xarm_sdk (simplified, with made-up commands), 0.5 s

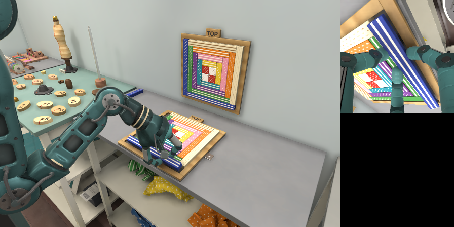R 366 36 40, 28 15 -95, -83 54 -15, 28, tips 0 -22 151, 20 12 152, -18 11 151. Base. Camera 216 -421 472, 31 80 -52, 93 -38 -3
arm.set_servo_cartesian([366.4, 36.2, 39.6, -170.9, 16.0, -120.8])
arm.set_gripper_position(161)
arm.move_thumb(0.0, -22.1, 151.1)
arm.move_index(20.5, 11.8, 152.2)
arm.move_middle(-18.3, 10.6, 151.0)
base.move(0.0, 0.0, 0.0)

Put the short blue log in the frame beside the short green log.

arm.set_servo_cartesian([371.4, 38.0, 34.5, -172.4, 17.2, -120.7])
arm.set_gripper_position(74)
arm.move_thumb(0.0, -17.6, 149.3)
arm.move_index(11.3, 6.7, 148.2)
arm.move_middle(-12.0, 7.4, 148.0)
base.move(0.1, 0.0, 0.0)
